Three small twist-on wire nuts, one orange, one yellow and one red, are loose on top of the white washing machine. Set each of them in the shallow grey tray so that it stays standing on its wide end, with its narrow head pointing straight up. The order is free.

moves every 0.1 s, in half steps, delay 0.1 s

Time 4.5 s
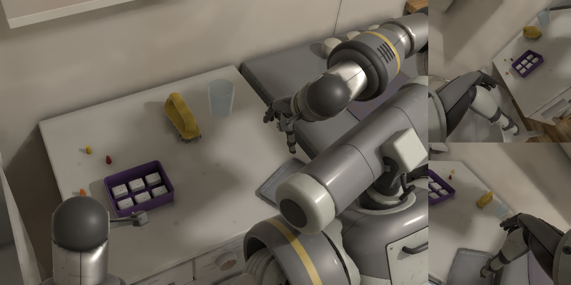C547 R537677421500600500456500590080t513490603i518589604m503590605r489590602l476588586e609632450 L452672355500600500543500410081t513510603i518411604m503410605r489410602l476412586e467681277

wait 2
Li501500500r500509501l500502501
Lm501500500r500536496l502520506
Li502500500m502500500r502554473l505545497
Lr502545457l506552473
Lr502521461l504534460
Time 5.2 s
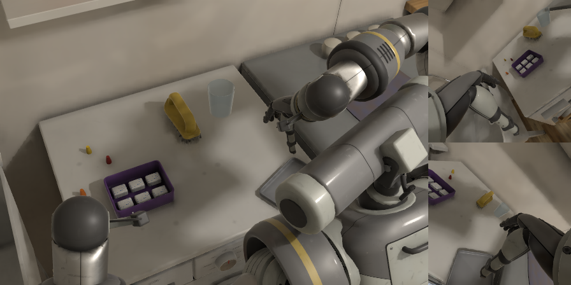C547 R537677421500600500456500590080t513490603i518589604m503590605r489590602l476588586e609632450 L452672355500600500543500410081t513510603i519411604m504411605r489446597l478433591e467681277

hold
Ll500500487
Li500501501r500500496l500499495
R509500508500498500500 L496506510500502500500t500498501i500502501m500501500
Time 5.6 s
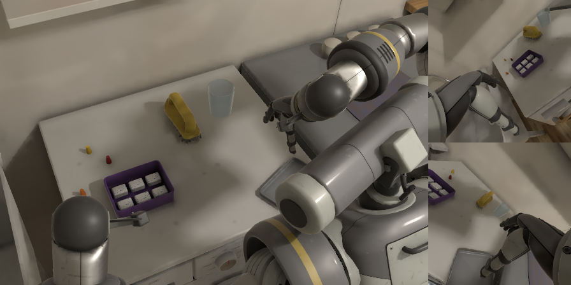C547 R537677421500600500456500590080t513490603i518589604m503590605r489590602l476588586e609632450 L452672355500600500543500410081t513511603i520411604m505411605r491467558l482468552e467681277

R525502520500494500500 L488516525500506500500t500493502i500506502m500503501r500500497
R545504539500490500500 L483526539500510500500t500499500i500501500m500502500r500500499
R563504556500486500500 L479530546500512500500t500497501i500502500m500504500
R575504564500484500500 L479532549500512500500t500497500i500502499m500504499
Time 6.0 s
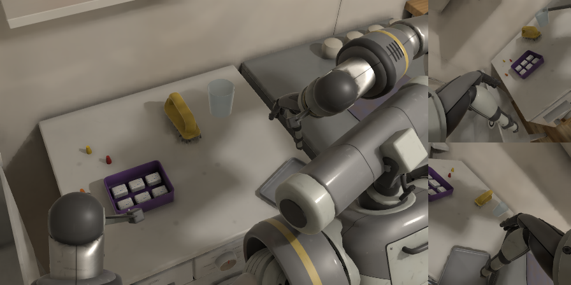C547 R542677425500600500453500588080t513490603i518589604m503590605r489590602l476588586e618635451 L450675360500600500540500408080t513506604i520416606m505413606r491467555l482467550e466681278

R580504566500484500500 L479532549500512500500i500501499m500504499
R582504568500484500500e635548475 L476532549500512500500t500495500i500499499m500505500
R579504568500482500500e627548463 L476532549501512501500t500496500i501498499m500504501
R579504568500482500500e617548453 L478532550501512501500t500496500i501499499m500506501
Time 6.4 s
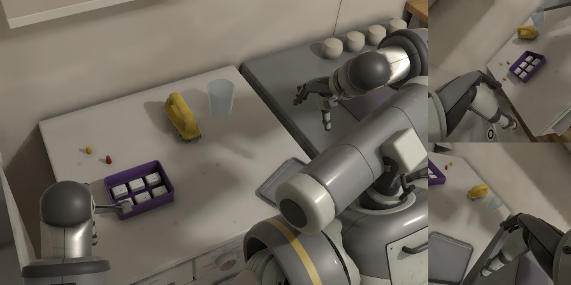C547 R558678439500600500443500582080t513490603i518589604m503590605r489590602l476588586e645646450 L445682370500600500531499405071t513503605i519421607m505417605r491467555l482467550e462678282

R580504569500482500500e608546445 L478532548500512500500t500494501i500495499m500504500
R580506569500482500500 L478534548500512500500t500483500i500501500m500508499r500499498l501500498
R579506568501482499500 L478534550500512500500t500498500i500494498m500501500r500499500l501500500
R578506566501484499500 L478532550501512501500t500500499i500500498m500503500r500500501l500500501
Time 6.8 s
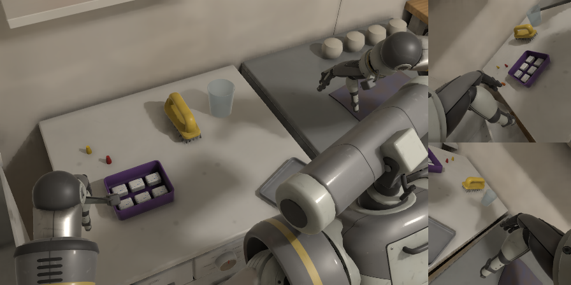C547 R575679453500600499432500574080t513490603i518589604m503590605r489590602l476588586e668656438 L440689381500600500522500403061t513495605i520420607m505424605r491466555l482467549e458674287

R575504564500484500500 L478532550501512501500t500502499i500502498m500503500
R563504553500486500500 L476532549500512500500t500498499i500507499m500505500
R545502537501490499500 L476532549500512500500t500496500i500509500m500505500
R525502520 L476532549500512500500t500495500i500510500m500505500
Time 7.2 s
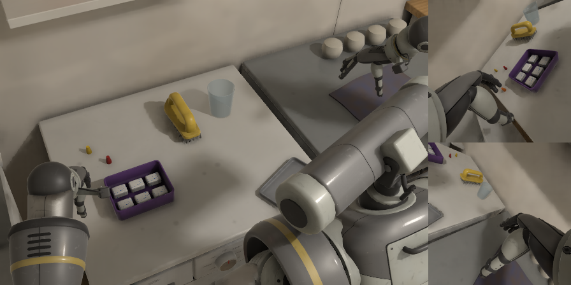C547 R591680466500600500424500565080t513490603i518589604m503590605r489590602l476588586e680661428 L435695392500600500513500401054t513493604i520423605m505428605r492466556l482467550e454670295

R509500508500498500500 L478532548500512500500t500495500i500506500m500505500
L478532548501512501500t500496500i500505500m500505500
L478532550501512501500t500496500i500505500m500504500
L478534550500512500500t500497500i500505500m500505500
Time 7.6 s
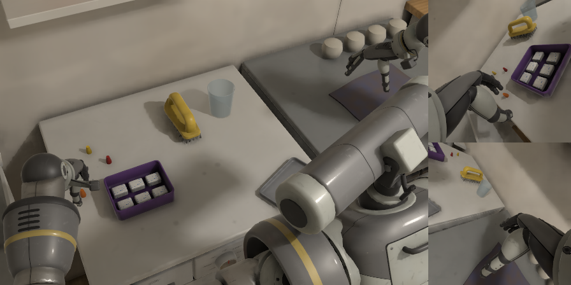C547 R594680469500600500423500563080t513490603i518589604m503590605r489590602l476588586e681662427 L430702402500600500504500400042t513487604i520432605m505434605r492466556l482467550e450666304

L476534549500512500500t500496500i500505500m500504500
L479528543501512501500t500496500i500505500m500504500
L483524536501510501500t500496500i500505500e492500541
L490514523t500496499i500502499m500503499
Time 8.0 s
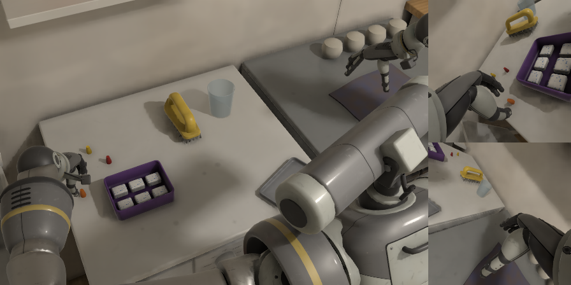C547 R594680469500600500423500563080t513490603i518589604m503590605r489590602l476588586e681662427 L426709413500600500495500400032t513483604i520438605m505439605r492466556l482467550e447663316

L496508510t501487497i500506499m500507498r500500498l501500498
L500500503t499500500i501500500m501500500r500500499l501500500
L500498500500500500500t500499500i500501500m500501500
L500500500t499505502i500498501m500497502r500500501l500500501
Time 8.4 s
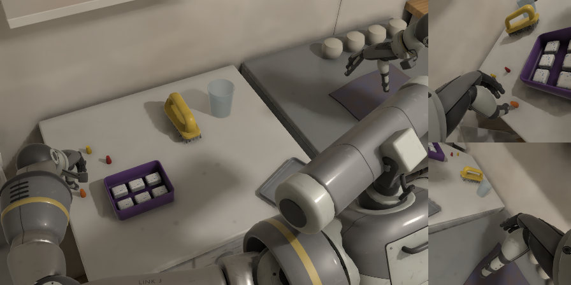C547 R594680469500600500423500563080t513490603i518589604m503590605r489590602l476588586e681662427 L424711416500600500493500400018t513475603i520443605m505445604r492467555l482467549e446663319

Lm500498501
hold
L501502499t500501500
L504514498
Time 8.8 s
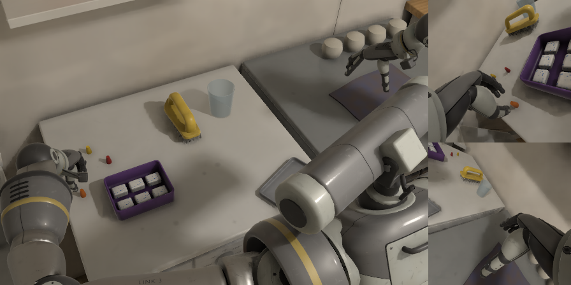C547 R594680469500600500423500563080t513490603i518589604m503590605r489590602l476588586e681662427 L424711416500600500493500400026t512480605i520441606m505441606r492467556l482467550e446663319

L506528497
L506540497
L503542500t500497500i500503500m500503500
L500532500t500495500i500506500m500506500
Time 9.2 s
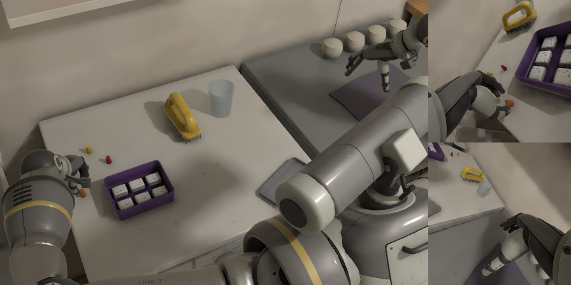C547 R594680469500600500423500563080t513490603i518589604m503590605r489590602l476588586e681662427 L425716415500600500493500400026t512480605i520441606m505441606r492467556l482467550e446664319

L500518500t500495500i500506500
Lt500495500i500506500m500506500
Lt500496500i500506500m500506500
L500500500t500496500i500506500m500506500
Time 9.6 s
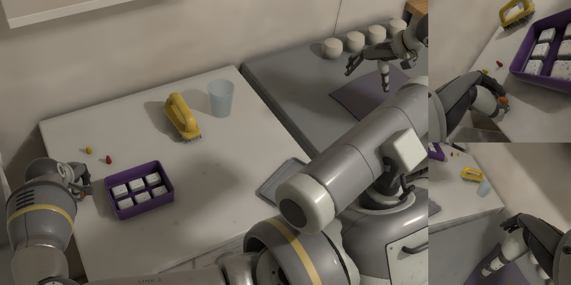C547 R594680469500600500423500563080t513490603i518589604m503590605r489590602l476588586e681662427 L425721415500600500493500400015t513475605i520448606m505447606r492467556l482467550e446665319

Lt500496500i500506500m500506500
Lt500495500i500507500m500506500
Lt500497499i500502499m500502499
Lt501492497i499503498m499503497r500499498l500500499
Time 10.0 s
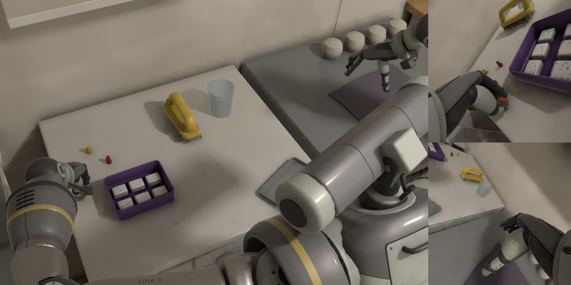C547 R594680469500600500423500563080t513490603i518589604m503590605r489590602l476588586e681662427 L425721415500600500493500400007t513473605i520453606m506453606r492467556l482467550e446665319

Lt501491497r500500497l500500498
Lt501490497i499505498m500505498l501500498
Lr500500498l501500498
Lr500500498l501500498
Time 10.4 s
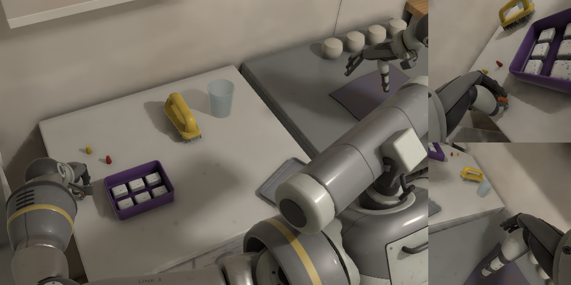C547 R594680469500600500423500563080t513490603i518589604m503590605r489590602l476588586e681662427 L425721415500600500493500400006t513471604i520453606m505453605r492466554l482467549e446665319

L500498500
L500490500m499505498r500500498l500500498
L500480500
L500464500
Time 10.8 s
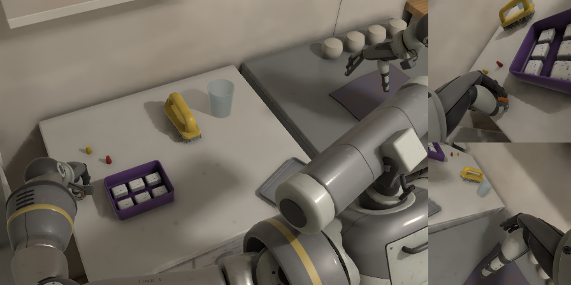C547 R594680469500600500423500563080t513490603i518589604m503590605r489590602l476588586e681662427 L425720415500600500493500400005t513472604i521454605m506453606r492466551l482467546e446665319

L500454500r500499498l500499499
L500458500
L500470500
L500484500
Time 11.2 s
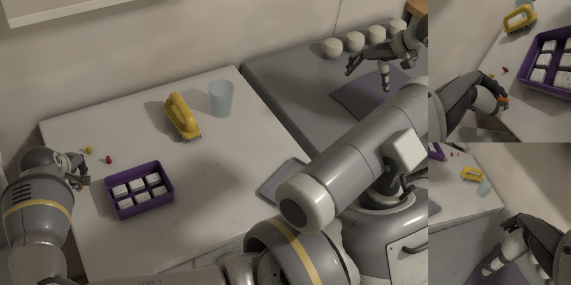C547 R594680469500600500423500563080t513490603i518589604m503590605r489590602l476588586e681662427 L425712415500600500493500400005t513472604i521454605m505454606r492466549l482466545e446663318

hold
L500500500
hold
L501498501500502500500
L511484502500506500500
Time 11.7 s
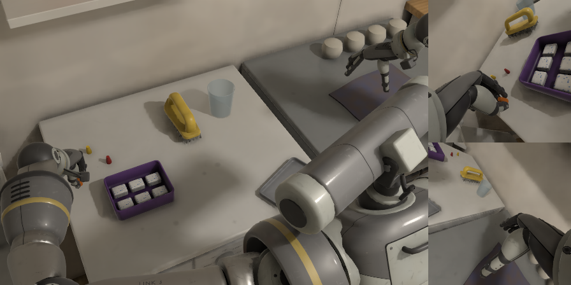C547 R594680469500600500423500563080t513490603i518589604m503590605r489590602l476588586e681662427 L425710415500600500493500400005t513472604i521454605m505454606r492466549l482466545e446663318

L528470505500512500500
L558468505500516500500
L582474508500516500500
L598486509499514499500
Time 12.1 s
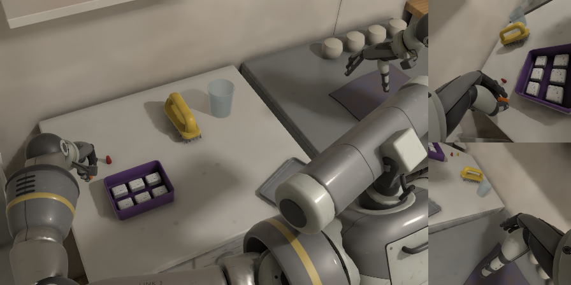C547 R594680469500600500423500563080t513490603i518589604m503590605r489590602l476588586e681662427 L432705416500600500485500401005t513472604i521454605m505454606r492466549l482466545e446662318

L604494512499514499500e500502500
L604500512500516500500
L604502512501518499500
L605498513501518499500
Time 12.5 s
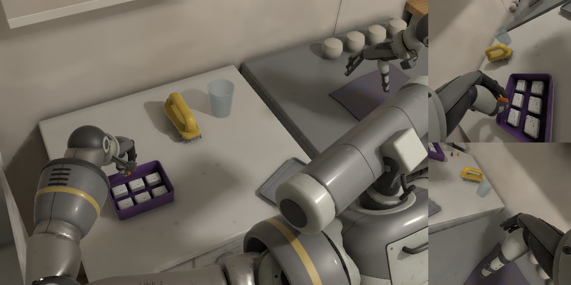C547 R594680469500600500423500563080t513490603i518589604m503590605r489590602l476588586e681662427 L453703418500600500474499403005t513472604i521454605m505454606r492466549l482466545e446661319

L605500510500516500500
L605500510500516500500
L604500512500516500500e497490544
L604500512499516499500
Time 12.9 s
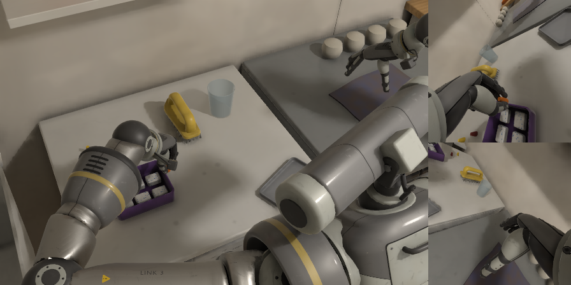C547 R594680469500600500423500563080t513490603i518589604m503590605r489590602l476588586e681662427 L479703421499600500461500408005t513472604i521454605m505454606r492466549l482466545e446659324

L604502512499516499500
L604498512501518499500
L605500510501518499500e508484570
L605500510500516500500
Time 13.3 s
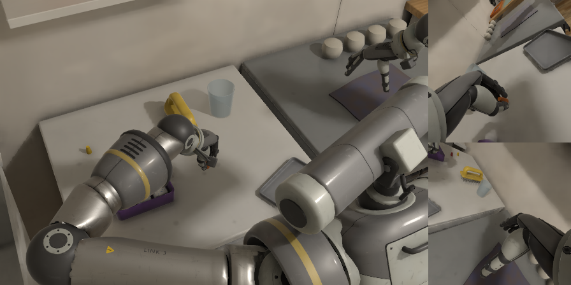C547 R594680469500600500423500563080t513490603i518589604m503590605r489590602l476588586e681662427 L498703423500600500451500413005t513472604i521454605m505454606r492466549l482466545e446655336

L604500512500516500500
L604500512500516500500
L604502512500516500500e529482589
L604504512501516499500e536486591
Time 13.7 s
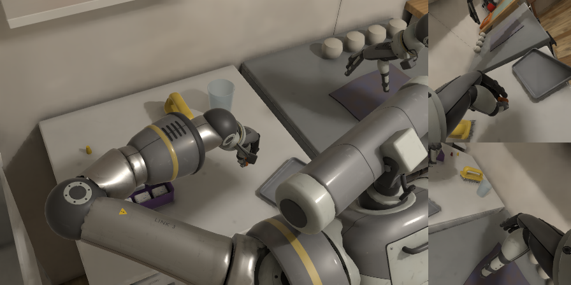C547 R594680469500600500423500563080t513490603i518589604m503590605r489590602l476588586e681662427 L523703425499600500440499420005t513472604i521454605m505454606r492466549l482466545e450650354

L602512510501516499500e542492590
L592526509500514500500e543502586
L575540507499512499500
L546542507
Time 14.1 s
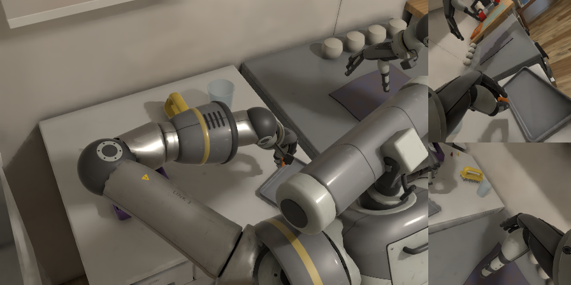C547 R594680469500600500423500563080t513490603i518589604m503590605r489590602l476588586e681662427 L544707428499600500431499427005t513472604i521454605m505454606r492466549l482466545e458648373

L521534503e508536527
L508518500e499532510
hold
hold
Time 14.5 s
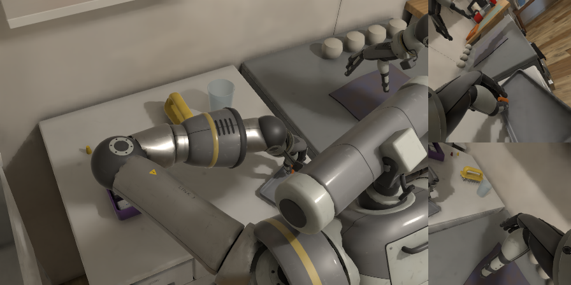C547 R594680469500600500423500563080t513490603i518589604m503590605r489590602l476588586e681662427 L549713428500600499430500428005t513472604i521454605m505454606r492466549l482466545e461654380

hold
L499518501e496518502
L499532501e496532504
L500534500e497534503
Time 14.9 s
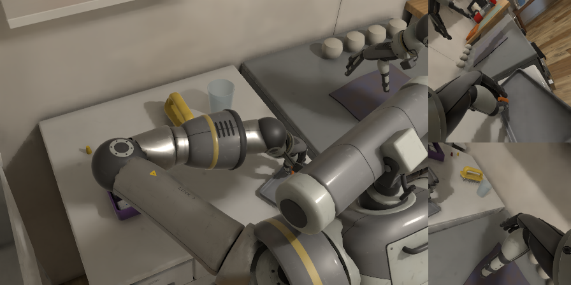C547 R594680469500600500423500563080t513490603i518589604m503590605r489590602l476588586e681662427 L549715428500600499430500428005t513472604i521454605m505454606r492466549l482466545e461655380

L500526500t501493498m500504498r500499499l500500499e499526501
R501500499 L501516499t500498500i499501500m500501500r500499500e499516501
L500510500t500501500i500499500m500499500r500501500l500500501e499510501
Lr500501500l500500501
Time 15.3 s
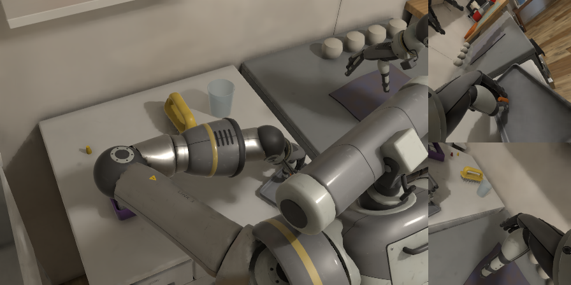C547 R594680469500600500423500563080t513490603i518589604m503590605r489590602l476588586e681662427 L549720428500600500430500428006t513473605i520454606m505453606r492465549l482466544e461661381

Li500499500m500499500
Lt500501500i500499500m500498500
Lt500503500i500496500m500496500
Lt500507499i501490499m500490499r500500502l500500501
Lt500509500i500488500m500488500r500500503l501501503
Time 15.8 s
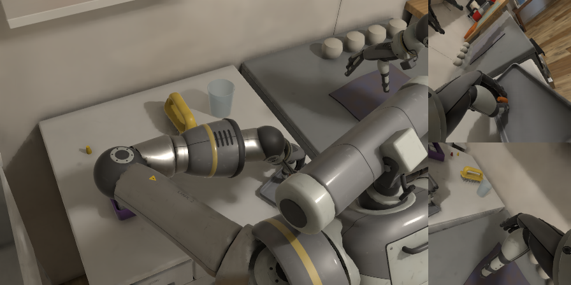C547 R594680469500600500423500563080t513490603i518589604m503590605r489590602l476588586e681662427 L549721428500600500430500428012t513475605i521451606m505450606r492466549l482466545e461662381

Lt500506500i499492500m500491500r500501503
Lt500502500m500497500r500501503l501501503
L500498500t500499500r500500502
L500490500r500500502
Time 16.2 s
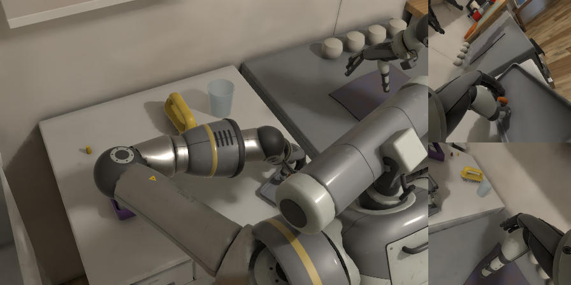C547 R594680469500600500423500563080t513490603i518589604m503590605r489590602l476588586e681662427 L549720428500600500430500428028t513481604i520441605m505440605r492467553l482467548e461662381

L500480500l500500501
L500468500r500500502l500500501
L494458500
L470452503500492500500
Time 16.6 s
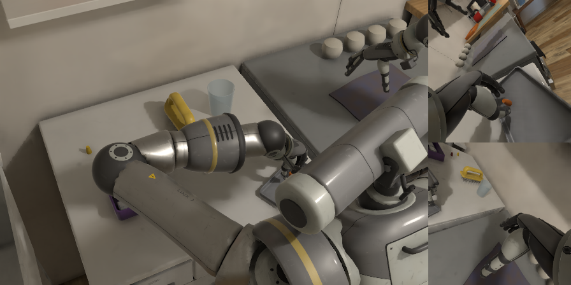C547 R594680469500600500423500563080t513490603i518589604m503590605r489590602l476588586e681662427 L549717428500600500430500428027t513481604i520441605m505441605r492467554l482467549e461659381

L439454507500486500500e471480449
L414468510500484500500e461494431
L399486512500486500500e460506425
L396494512500488500500e465508423
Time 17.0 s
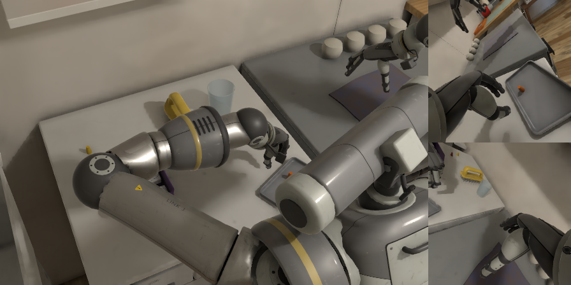C547 R594680469500600500423500563080t513490603i518589604m503590605r489590602l476588586e681662427 L535707430500600500437500422027t513481604i520441605m505441605r492467555l482467550e455654371

L393500513500488500500e472510427
L393500513500486500500e476512432
L394502511500486500500e481514438
L393500513499486501500e485512448
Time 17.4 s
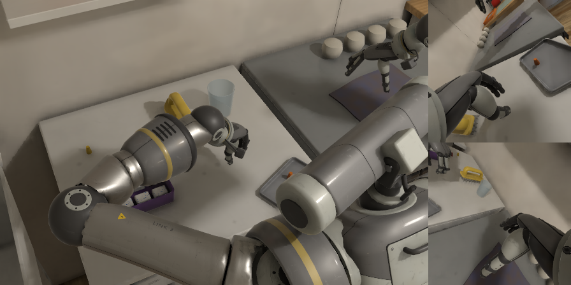C547 R594680469500600500423500563080t513490603i518589604m503590605r489590602l476588586e681662427 L512707432501600500445500416027t513481604i520441605m505441605r492467555l482467550e449657355

L393500513500486503500e488510454
L393498513501486501500e491510459
L393500513500486500500e494510465
L394500511500486500500e496508475
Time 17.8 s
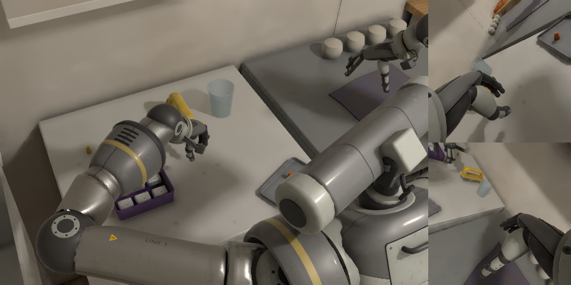C547 R594680469500600500423500563080t513490603i518589604m503590605r489590602l476588586e681662427 L489707435500600500454500411027t513481604i520441605m505441605r492467555l482467550e446659345

L394500511500486500500e498506482
L394502514500486500500e498508487
L394500514500486500500e500504494
L394500511499488501500e500506503
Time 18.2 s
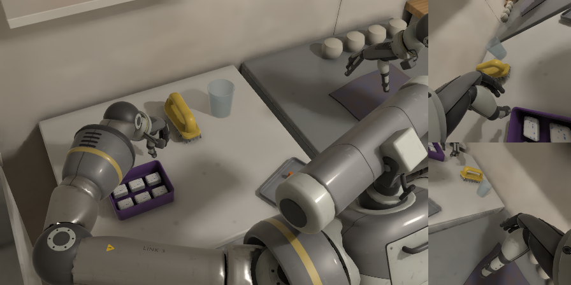C547 R594680469500600500423500563080t513490603i518589604m503590605r489590602l476588586e681662427 L466707438501600500463500407027t513481604i520441605m505441605r492467555l482467550e445661340

L396502512499488501500
L400506511500488500500
L408508511501488501500
L432514508501490501500
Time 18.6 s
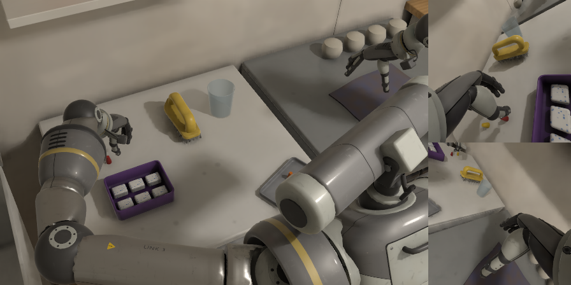C547 R594680469500600500423500563080t513490603i518589604m503590605r489590602l476588586e681662427 L444708440501600500471500404027t513481604i520441605m505441605r492467555l482467550e446662341

L459520506
L483514503500498500500
hold
hold
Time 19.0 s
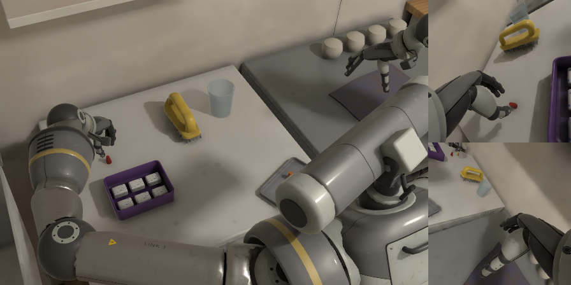C547 R594680469500600500423500563080t513490603i518589604m503590605r489590602l476588586e681662427 L437711441500600500475500403027t513481604i520441605m505441605r492467555l482467550e446663344

hold
hold
L499516499
L499532499
L499544499
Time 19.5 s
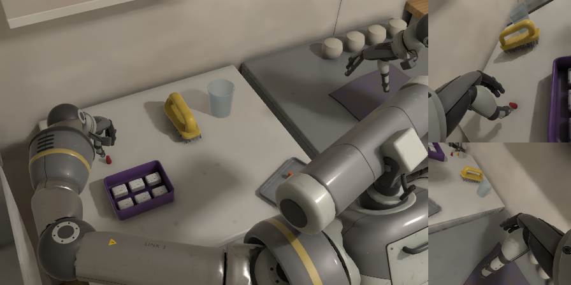C547 R594680469500600500423500563080t513490603i518589604m503590605r489590602l476588586e681662427 L437711441500600500475500403027t513481604i520441605m505441605r492467555l482467550e446663344

L500544500t500498500i500502500m500502500
L500534500t500495500i500505500m500505500
L500520500i500505500m500505500
L500508500t500495500i500505500m500505500
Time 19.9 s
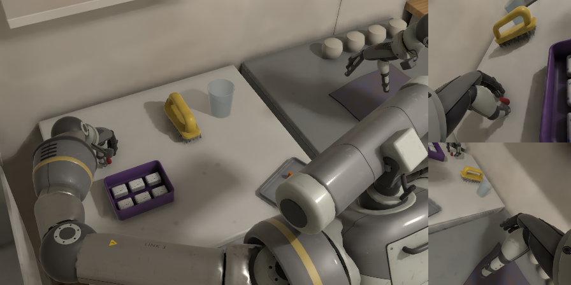C547 R594680469500600500423500563080t513490603i518589604m503590605r489590602l476588586e681662427 L436720441500600500475500403023t513479604i520443605m505443605r492467555l482467550e446666344

Lt500496500i500505500m500505500
Lt500496500i500505500m500505500
Lt500496500i500506500m500505500
Lt500496500i500506500m500505500
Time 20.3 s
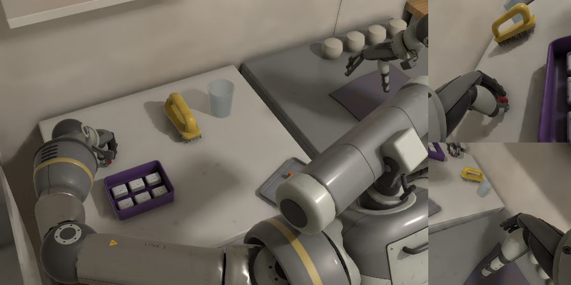C547 R594680469500600500423500563080t513490603i518589604m503590605r489590602l476588586e681662427 L436721441500600500475500403012t513473605i520449606m505449605r492467555l482467550e446667344

Lt499500500i500503500m500505500
Lt500498499m500501499
Lt501492497i499503498m500502498r500499499l500500499
Lt501490497r500500498l500500498
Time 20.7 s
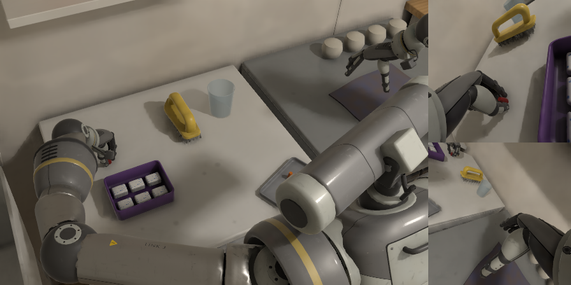C547 R594680469500600500423500563080t513490603i518589604m503590605r489590602l476588586e681662427 L436721441500600500475500403008t512473605i520452606m505453606r492467555l482467550e446667344

Lt501493498r500500497
Li499504499l500500498
L500498500r500500498l500500498
L500490500r500499498
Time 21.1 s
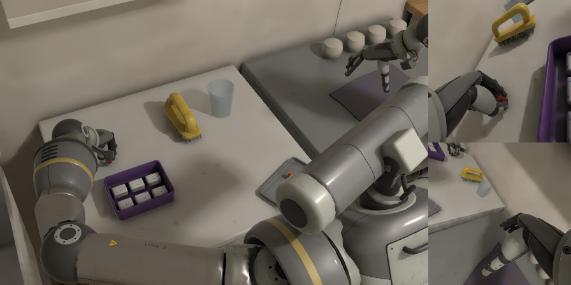C547 R594680469500600500423500563080t513490603i518589604m503590605r489590602l476588586e681662427 L436721441500600500475500403007t513471604i520452605m505452605r492466553l482467548e446667344

L500480500
L500466500l500499499
L500454500r499499499
L500458500m500503499
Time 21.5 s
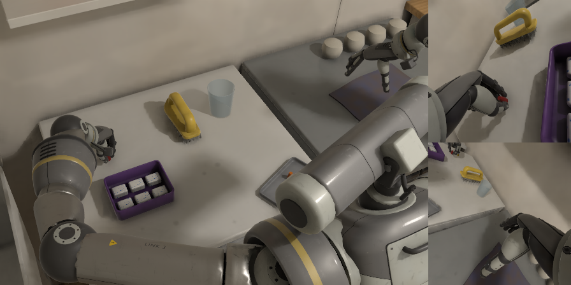C547 R594680469500600500423500563080t513490603i518589604m503590605r489590602l476588586e681662427 L436717441500600500475500403007t513471604i520452606m505452605r492466551l482467546e446665344

L500468500l500499499
L500484500r500500499
Lt500493499
hold
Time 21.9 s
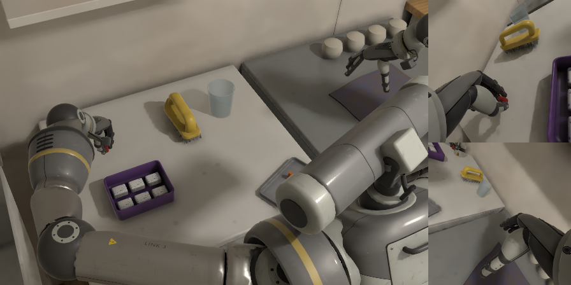C547 R594680469500600500423500563080t513490603i518589604m503590605r489590602l476588586e681662427 L436710441500600500475500403007t513472604i520452606m505452605r491465550l482466545e446662344

Lt501493498i499505498
L503498500
L517490497500508500500
L538482491500518500500
